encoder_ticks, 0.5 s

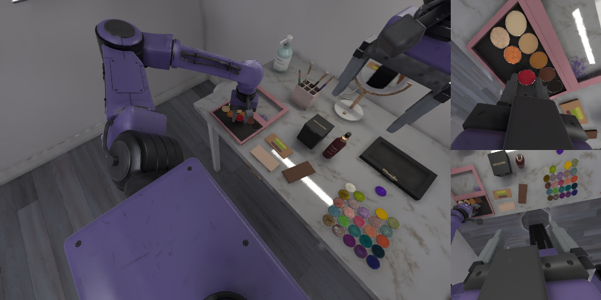R joints 130 3 87 72 84 126 -152, 418 73 373, 0 0 -100, 0 -100 0, 94. L joints 129 74 35 113 -63 -89 105, 427 382 36, -6 6 -100, 70 -71 -8, 35. Torso joints 651. Camera 92 52 599, 31 39 -87, 78 -62 0
3523,2076,3039,2864,3003,3479,315,94,3512,2893,2444,3335,1337,1038,3242,35,651

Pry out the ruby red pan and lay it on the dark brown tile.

3522,2076,3039,2866,3003,3478,316,94,3439,2669,2527,3383,1371,1156,3463,29,651
